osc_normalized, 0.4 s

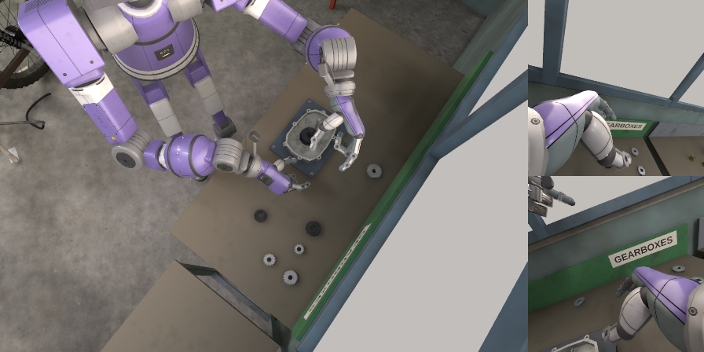R 511 171 102, 2 79 -61, 100 -2 0, 41, tips 15 9 125, 15 85 126, 6 44 74, -10 40 66. L 552 201 303, 35 -74 -58, -91 -42 0, 43, tips 15 -7 124, 15 -87 125, 6 -43 74, -10 -40 66. Base. Camera 711 -52 1081, -24 13 -96, 49 87 -1

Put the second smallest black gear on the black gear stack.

[0.383, -0.284, -0.124, 0.013, -0.001, -0.413, 0.14, 0.000, 0.000, 0.000, 0.000, 0.000, 0.000, 0.000, 0.000, 0.000, 0.000, 0.000, 0.000, 0.000, 0.000, 0.000, 0.000, 0.000, 0.000, 0.08, 0.000, 0.000, 0.000, 0.000, 0.000, 0.000, 0.000, 0.000, 0.000, 0.000, 0.000, 0.000, 0.000, 0.000, 0.000]
